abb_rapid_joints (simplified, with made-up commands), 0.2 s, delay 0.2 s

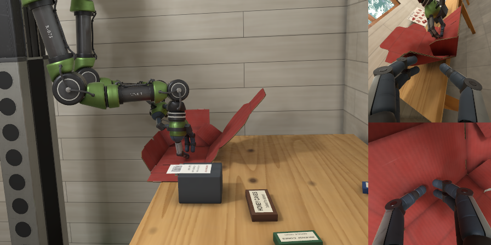R joints -16 5 86 -6 -96 -55, 500 -50 806, 18 50 -85, 28 80 53, 13, tips 0 -15 145, 12 14 146, -12 14 146. L joints 36 -12 95 42 -108 -63, 405 203 871, 57 -79 -23, -61 -23 -76, 42, tips 0 29 145, 12 -33 146, -12 -28 147. Torso joints 687. Base. Camera 673 -1435 1187, -13 97 -19, 99 12 -4
T_ROB_R: MoveAbsJ [-15.9,5.3,86.3,-6.4,-95.9,-55.0], v10, fine, tool0;
T_ROB_R: g_MoveTo 12.5;
T_ROB_R: Set_thumb [0.0,-15.5,145.1];
T_ROB_R: Set_index [11.5,14.1,146.5];
T_ROB_R: Set_middle [-11.5,14.1,146.5];
T_ROB_L: MoveAbsJ [35.6,-11.7,94.8,41.9,-108.5,-62.7], v10, fine, tool0;
T_ROB_L: g_MoveTo 41.9;
T_ROB_L: Set_thumb [0.0,28.8,145.4];
T_ROB_L: Set_index [11.5,-32.6,146.5];
T_ROB_L: Set_middle [-11.5,-27.6,146.7];
Set_torso [687.4];
Set_base [0.0,0.0,0.0];

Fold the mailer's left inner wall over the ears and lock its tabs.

T_ROB_R: MoveAbsJ [-15.9,5.3,84.7,-6.6,-94.6,-54.8], v40, fine, tool0;
T_ROB_R: g_MoveTo 41.1;
T_ROB_R: Set_thumb [0.0,-44.3,150.2];
T_ROB_R: Set_index [11.5,14.4,146.6];
T_ROB_R: Set_middle [-11.5,14.4,146.6];
T_ROB_L: MoveAbsJ [32.2,-14.7,100.7,41.3,-108.5,-54.5], v150, fine, tool0;
T_ROB_L: g_MoveTo 56.2;
T_ROB_L: Set_thumb [0.0,35.6,145.4];
T_ROB_L: Set_index [11.5,-41.6,146.4];
T_ROB_L: Set_middle [-11.5,-34.5,146.7];
Set_torso [686.5];
Set_base [-0.1,-0.2,0.0];
